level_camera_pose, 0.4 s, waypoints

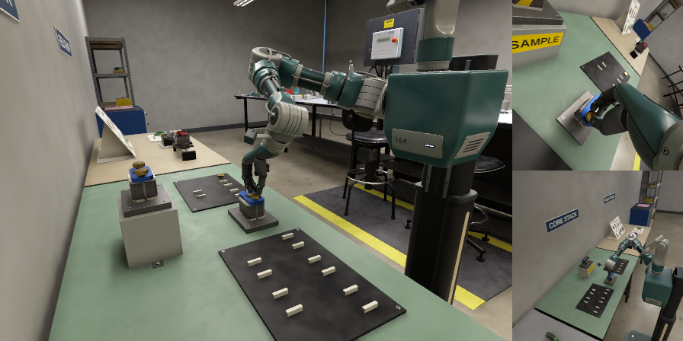R -9 287 730, 1 100 0, -67 0 74, 7, tips 15 36 125, 24 60 126, 6 57 125, -10 40 66, -21 39 59. Base. Camera 390, -1 31 95, 100 3 0
R498572432501600500433500574007t500500500i500500500m500500500r500500500l500500500 B500500500

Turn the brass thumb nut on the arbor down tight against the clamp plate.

R498572433501600500401501489006t500499500i500497499m500499500
